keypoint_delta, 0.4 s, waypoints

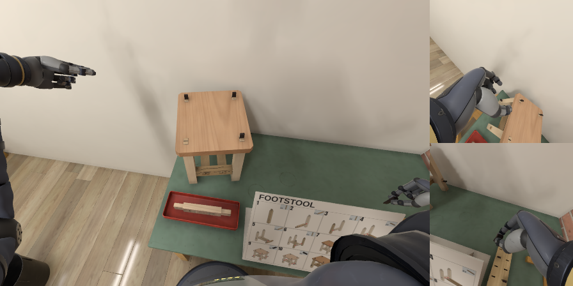R 562 612 235, -45 89 4, 19 6 98, 0, tips 15 37 124, 16 53 126, 6 45 63, -10 43 56, -22 42 51. L -340 318 473, 79 46 41, 59 -38 -71, 37, tips 15 -11 125, 15 -82 125, 6 -43 74, -10 -40 66, -21 -39 59. Base. Head -14 54. Camera 842, 0 80 59, 100 0 0

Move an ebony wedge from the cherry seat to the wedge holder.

R509557413521510518523507517t501510497i502489496m500500500r500500500l500500500 L499500500504498496498502503t500500500i501500500m500500500r500501499l499500500 B500500500
